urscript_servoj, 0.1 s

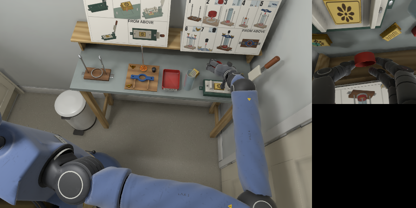R joints 114 76 -113 103 -36 4 15, 885 -504 941, 70 36 -61, -33 93 16, 42, tips 0 -34 176, 15 39 179, -15 24 176. Torso joints 515. Base. Camera 115 -495 1856, 40 19 -90, 44 -90 1
servoj([1.9840, 1.3316, -1.9761, 1.8016, -0.6312, 0.0707, 0.2631])
rq_move(184)
set_thumb([0.000, -0.034, 0.176])
set_index([0.015, 0.039, 0.179])
set_middle([-0.015, 0.024, 0.176])
set_torso([0.515])
set_base([0.000, 0.000, 0.0000])

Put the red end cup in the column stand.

servoj([2.0197, 1.3508, -1.9388, 1.8585, -0.6990, 0.1350, 0.2478])
rq_move(209)
set_thumb([0.000, -0.023, 0.173])
set_index([0.015, 0.021, 0.175])
set_base([0.000, 0.000, -0.0001])
